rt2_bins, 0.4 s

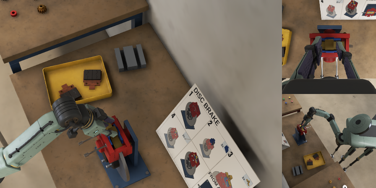R 736 -164 329, 43 25 -86, 50 -87 0, 34. Base. Camera 857 -844 1722, -2 51 -86, 100 6 2

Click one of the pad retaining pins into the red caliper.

0 84 114 125 140 106 127 204 128 128 128
